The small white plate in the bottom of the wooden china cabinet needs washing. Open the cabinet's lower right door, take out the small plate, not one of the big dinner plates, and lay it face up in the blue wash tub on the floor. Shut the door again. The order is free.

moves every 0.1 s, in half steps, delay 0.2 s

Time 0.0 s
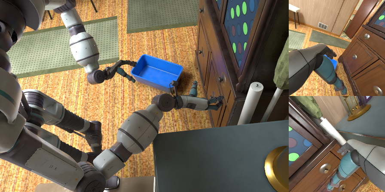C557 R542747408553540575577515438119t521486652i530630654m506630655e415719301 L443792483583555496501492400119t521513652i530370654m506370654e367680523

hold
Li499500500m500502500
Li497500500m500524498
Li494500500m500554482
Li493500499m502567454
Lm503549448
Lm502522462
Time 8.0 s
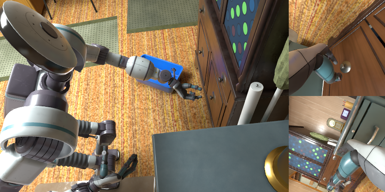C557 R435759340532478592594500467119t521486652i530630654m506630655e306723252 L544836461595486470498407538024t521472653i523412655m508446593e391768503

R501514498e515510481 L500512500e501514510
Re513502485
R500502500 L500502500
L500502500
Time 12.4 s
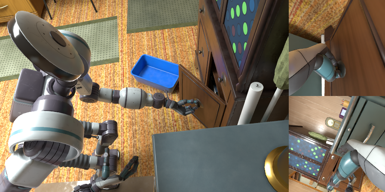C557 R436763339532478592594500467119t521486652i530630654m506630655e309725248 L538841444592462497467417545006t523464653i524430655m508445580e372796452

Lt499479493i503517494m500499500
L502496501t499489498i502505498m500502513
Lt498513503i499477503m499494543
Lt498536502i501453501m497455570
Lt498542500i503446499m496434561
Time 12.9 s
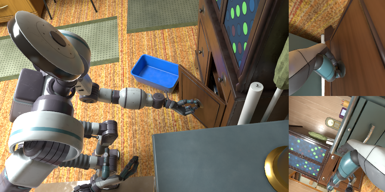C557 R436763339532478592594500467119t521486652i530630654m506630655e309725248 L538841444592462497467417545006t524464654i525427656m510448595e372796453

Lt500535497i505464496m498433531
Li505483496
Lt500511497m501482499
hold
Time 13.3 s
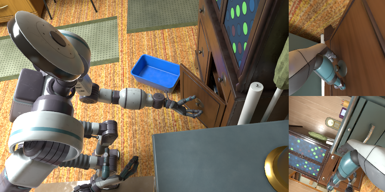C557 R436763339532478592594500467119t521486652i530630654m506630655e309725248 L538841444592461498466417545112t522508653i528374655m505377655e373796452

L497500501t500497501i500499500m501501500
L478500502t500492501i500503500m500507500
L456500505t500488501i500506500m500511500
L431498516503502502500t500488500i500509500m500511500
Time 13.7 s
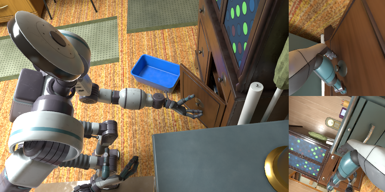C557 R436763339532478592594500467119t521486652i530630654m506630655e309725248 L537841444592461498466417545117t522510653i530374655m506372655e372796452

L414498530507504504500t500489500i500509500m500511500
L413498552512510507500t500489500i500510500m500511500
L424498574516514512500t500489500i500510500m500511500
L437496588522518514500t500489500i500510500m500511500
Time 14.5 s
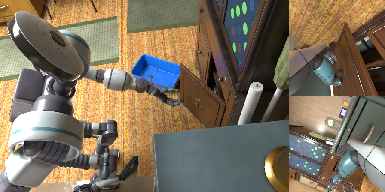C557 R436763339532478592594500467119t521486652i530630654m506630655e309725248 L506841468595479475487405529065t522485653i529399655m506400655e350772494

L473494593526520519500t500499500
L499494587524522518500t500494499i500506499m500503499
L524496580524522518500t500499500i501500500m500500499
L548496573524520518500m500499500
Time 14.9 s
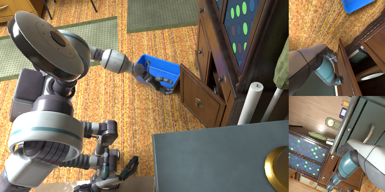C557 R436763339532478592594500467119t521486652i530630654m506630655e309725248 L500840487591498459503401512060t522483653i529403655m506402654e356751520

L569494569527520517500e600450551
L583494549524518518500i500499500e585494516
L591494526521516516500e577528490
L588496490514510512500e572540478
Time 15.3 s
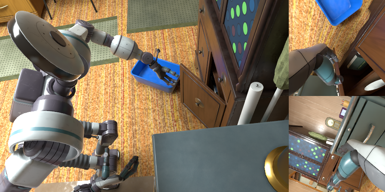C557 R436763340532478592594500467119t521486652i530630654m506630655e309725248 L513840500583518448516402493061t522482653i530402655m506401654e376742530

L578500452508504507500e562540475
L547500432
L511500431
L483498440
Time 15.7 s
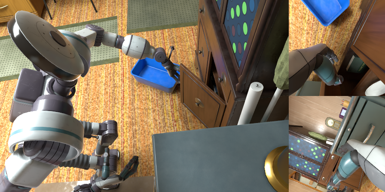C557 R436763340532478592594500467119t521486652i530630654m506630655e309725248 L528840493579526445521403485061t522483653i530402655m506401654e388749525

L466500446
L455500449
L451500452
L444500448
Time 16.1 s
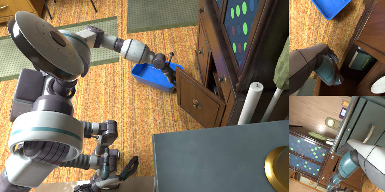C557 R436763339532478592594500467119t521486652i530630654m506630655e309725248 L522840481580526445521403485061t522483653i530402655m506401654e384749525

L438500442
L436500439
L438500435
L442500431
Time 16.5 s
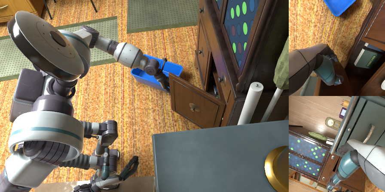C557 R436763339532478592594500467119t521486652i530630654m506630655e309725248 L509840469580526445521403485061t522483653i530402655m506401654e375749525

L446500428
L457500430
L474502432
L515502460500496500500
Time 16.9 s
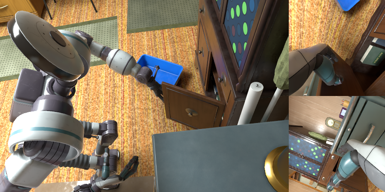C557 R436763339532478592594500467119t521486652i530630654m506630655e309725248 L499840456580526445521403485061t522483653i530402655m506401654e366753521

L563504506500494500500
L592506536500492500500
L599506544500492500500
L598504541500492500500
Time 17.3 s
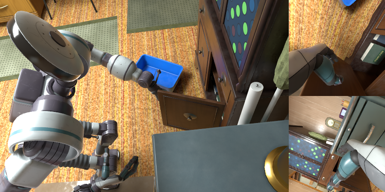C557 R436763339532478592594500467119t521486652i530630654m506630655e309725248 L506841451581526448522403486061t522483653i530402655m506401654e366761513

L598504541500492500500e577518490
L597504543502492501500
L597504543502492501500
L597504540500492500500
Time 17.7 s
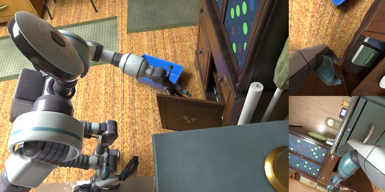C557 R436763339532478592594500467119t521486652i530630654m506630655e309725248 L527842461584525453522403488061t522483653i530402655m506401654e381766511

L595504539500492500500
L582504534502492501500
L561504525502494501500
L537502516502496501500
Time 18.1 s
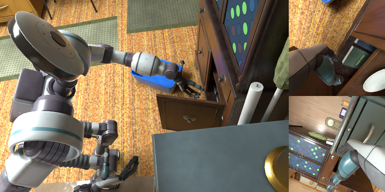C557 R436763339532478592594500467119t521486652i530630654m506630655e309725248 L548843470587525457522403489061t522483653i530402655m506401654e398769507

L514500508
L503498504500498500500
hold
hold
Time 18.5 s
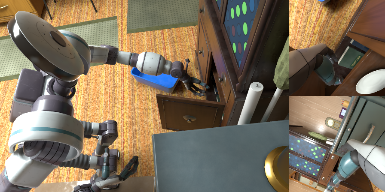C557 R436763339532478592594500467119t521486652i530630654m506630655e309725248 L555843473588526459523403489061t522483653i530402655m506401654e405770504

L505500498500494500500
L514500499500486500500
L523500499500476500500
L531500499500470500500
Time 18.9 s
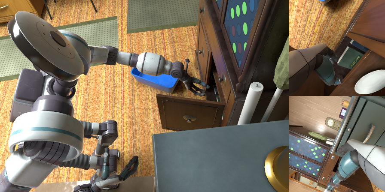C557 R436763339532478592594500467119t521486652i530630654m506630655e309725248 L556843473589526462524403490061t522483653i530402655m506401654e405771503

L533498498500468500500
L535498499500466500500
L544498499502466501500
L556498499502468501500
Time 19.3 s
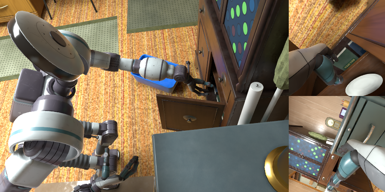C557 R436763339532478592594500467119t521486652i530630654m506630655e309725248 L562843474595526481525403495061t522483653i530402655m506401654e408777494

L569498500500476500500
L581502499500486500500
L580500501
L566498500t500499500i500501500
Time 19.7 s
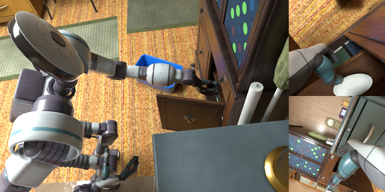C557 R436763339532478592594500467119t521486652i530630654m506630655e309725248 L578842475597526500526403500061t522483653i530402655m506401654e423782479

L544502499t500496500i500504500m500504500
L523506499t500495500i500506500m500505500
L507508499t500495500m500505500
L502504501m500501500
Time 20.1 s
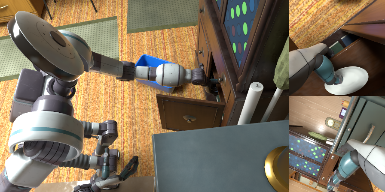C557 R436763339532478592594500467119t521486652i530630654m506630655e309725248 L588843475597526501526403500055t522480653i530405655m506404654e433780475

Lt500489498i500508498m500503499
Lt500499500i500501500m500501500
Li499500500m500500501
L494502499t500501501i500499501m500502501
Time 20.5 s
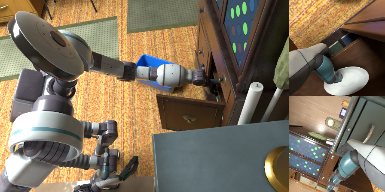C557 R436763339532478592594500467119t521486652i530630654m506630655e309725248 L588844475597526501526403500042t522472652i530412654m506408654e434780474

L483504497t500499500m500501500
L470504497t500491499i500506499m500503499
L460502498t500499500i500501500
L453502499i500499500m500502500
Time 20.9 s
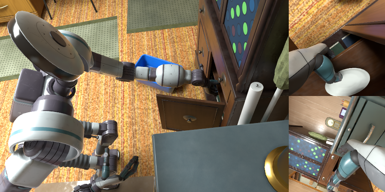C557 R436763339532478592594500467119t521486652i530630654m506630655e309725248 L585844474597526501526403500044t522474653i530412655m506409654e430781475

L450502499t500499500
L450502499
L450502499
L450502499
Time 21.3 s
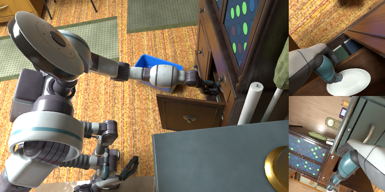C557 R436763339532478592594500467119t521486652i530630654m506630655e309725248 L575844474597526501526403500044t522475654i530411655m506411654e420783479

L450502499t500496499
L454502500
L463502500
L479502500t500498500i500504500m500504500
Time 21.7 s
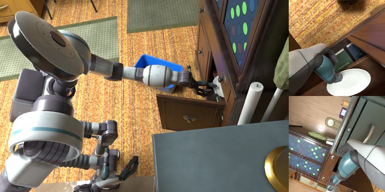C557 R436763339532478592594500467119t521486652i530630654m506630655e309725248 L566844474597526501526403500044t522475653i530411655m506411654e412784481

L496500500t500499500i500505500m500505500
L507498499i500505500m500505500
L512496500i500505500m500505500
L513494501i500505500m500505500
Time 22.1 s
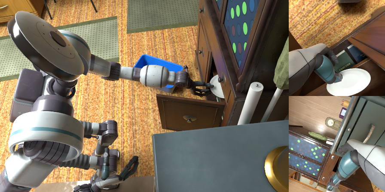C557 R436763339532478592594500467119t521486652i530630654m506630655e309725248 L562844474597526501526403500040t521475653i530414655m506415654e408785482

L512494500i500505500m500505500
L512494500i500505500m500505500
L512496500i500505500m500505500
L509494500i500505500m500505500
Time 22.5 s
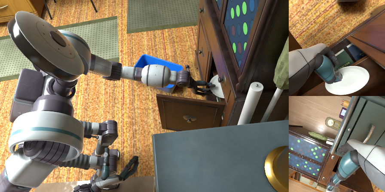C557 R436763339532478592594500467119t521486652i530630654m506630655e309725248 L565843474597526501526403500032t522474653i530421655m506421654e411784482

L504494500i500506500m500505500
L502494501i500506500m500505500
L502496501i500506500m500505500
L503496499i500506500m500505500
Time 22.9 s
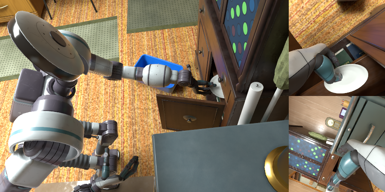C557 R436763339532478592594500467119t521486652i530630654m506630655e309725248 L566841474597526501526403500026t522474653i530428655m506427655e412784482

L503494499i500506500m500505500
Lm500505500
L500496500t500491499i500504498m500501499
L500496500t501482497i500509496m500503498
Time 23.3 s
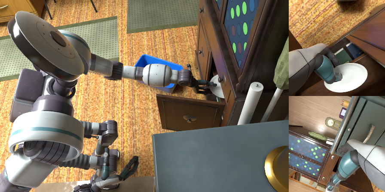C557 R436763339532478592594500467119t521486652i530630654m506630655e309725248 L567841474597526501526403500020t522474653i530434655m506433655e412784482

L502494501t502473493i499515493m500506496
L500484500t502473492i499516492m500507496
L500474500500500496500t502481493
L500466500501500494500t502480494i500517493m500506498
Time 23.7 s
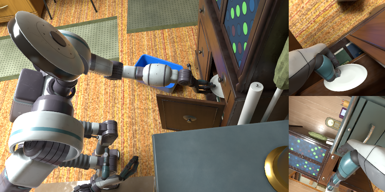C557 R436763339532478592594500467119t521486652i530630654m506630655e309725248 L567840474597526501526403500000t522458651i529439653m506437652e412784482

L500460500500500491500i500518493m501507498
L500462500500500491500t503479493i501519493
L500470500499500493500
L499484502498500495500
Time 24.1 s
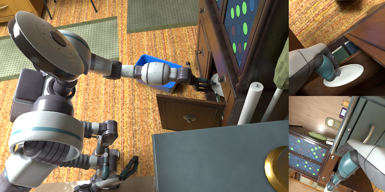C557 R436763339532478592594500467119t521486652i530630654m506630655e309725248 L567831474598521501521402500000t521459652i527440653m506439652e410783484

L500494500500500496500
L498498499
hold
L500498500
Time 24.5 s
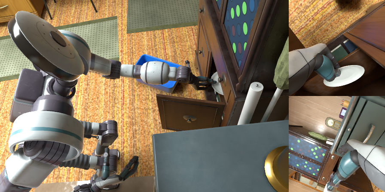C557 R436763339532478592594500467119t521486652i530630654m506630655e309725248 L567829474598520501520402500000t521459652i527441654m507439652e409783484

L500498500499500497500
L496498500499502497500
L478496502499508497500
L458496502499514497500
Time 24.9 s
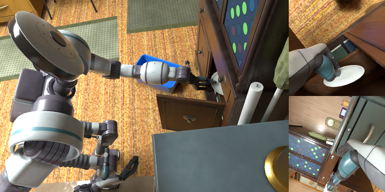C557 R436763339532478592594500467119t521486652i530630654m506630655e309725248 L567829474598519501519402500000t521459652i527441654m507439653e409783484

L434496504501520498500
L415494505501526498500
L402492507499530497500
L395494512499534497500
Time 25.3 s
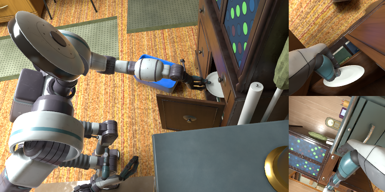C557 R436763339532478592594500467119t521486652i530630654m506630655e309725248 L556829474598519490519402498000t521459652i527441654m507439653e400780492

L393496523498534499500
L395498535498532499500
L402502548500530500500
L407506560500526500500
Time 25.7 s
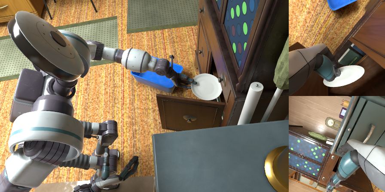C557 R436763339532478592594500467119t521486652i530630654m506630655e309725248 L534828476593520468518402494000t521459652i527441654m507439653e383765512

L416508572500522500500
L425510584500518500500t503477492
L438512594500514500500i502518492
L446514600502510501500
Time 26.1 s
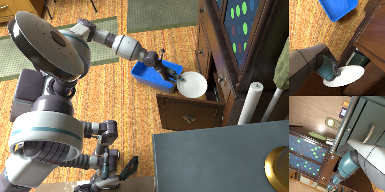C557 R436763339532478592594500467119t521486652i530630654m506630655e309725248 L512830491585521452518402490000t521459652i527441654m507439653e375734534

L452516602502506501500
L454516598500504500500
L453516595500504500500
L453516595500502500500
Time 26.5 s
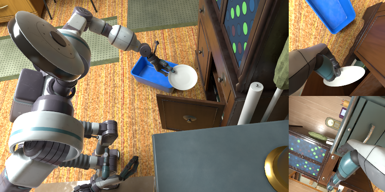C557 R436763339532478592594500467119t521486652i530630654m506630655e309725248 L502833510582523448519403487000t521459652i528441654m507439653e373725538

L452518597500500500500
L454516598500498500500
L455516596500498500500
L456516595500496500500
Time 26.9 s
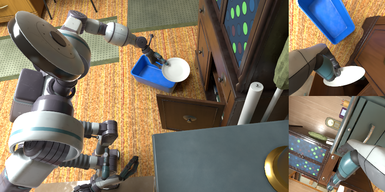C557 R436763339532478592594500467119t521486652i530630654m506630655e309725248 L492837531581524447520403487000t521459652i528441653m507439653e365727536

L452518594502496501500
L453518595502494501500
L453518595500494500500
L454516594500494500500
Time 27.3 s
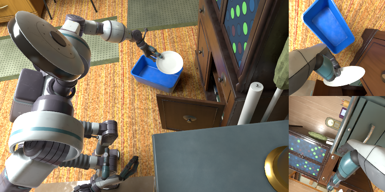C557 R436763339532478592594500467119t521486652i530630654m506630655e309725248 L481842555582526449522403486000t521459652i528441653m507439653e361732532

L459514585500494500500
L466514573500494500500
L474510554
L481506538500496500500
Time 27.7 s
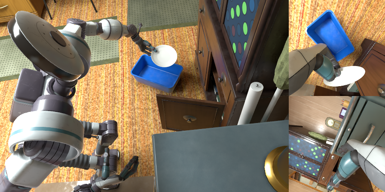C557 R436763339532479592594500467119t521486652i530630654m506630655e309725248 L472845573584527452523404487000t521459652i528441653m507439653e363738530

L491502520
hold
hold
Lt504476492
